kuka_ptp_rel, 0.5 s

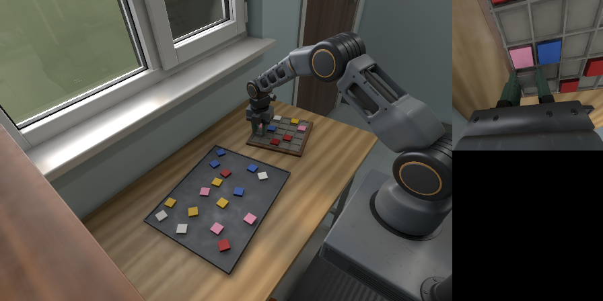R joints 14 55 76 0 50 60, 600 -131 38, 0 0 -100, -96 -28 0, 29. Torso joints 479. Base. Camera 106 545 689, 54 -51 -67, -75 -66 -9

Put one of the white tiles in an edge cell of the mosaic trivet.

PTP_REL {A1 0.05, A2 0.39, A3 -0.15, A4 0.00, A5 -0.30, A6 -0.03}
GRIP(44.3)
